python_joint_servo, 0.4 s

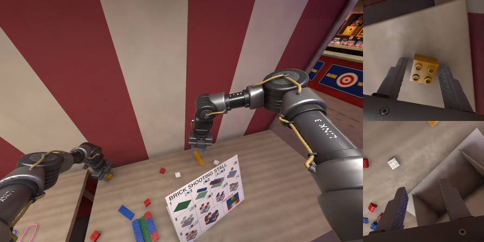R joints 100 17 -116 99 -66 6 2, 517 -137 283, 0 0 -100, -17 -98 0, 46. L joints 65 30 -116 41 -48 12 4, 562 440 18, 0 0 -100, 96 -29 0, 46. Torso joints 899. Base. Head -6 40. Camera 135 -8 824, 76 -8 -64, -10 -99 0
right.servo_j([1.754, 0.289, -2.017, 1.735, -1.153, 0.108, 0.032])
right.gripper.move(0.046)
left.servo_j([1.140, 0.531, -2.023, 0.724, -0.833, 0.202, 0.064])
left.gripper.move(0.046)
torso.move(0.899)
base.move(0.000, 0.000, 0.000)
head.move(-0.100, 0.701)

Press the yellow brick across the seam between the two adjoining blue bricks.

left.servo_j([1.139, 0.529, -2.024, 0.719, -0.832, 0.205, 0.062])
left.gripper.move(0.009)
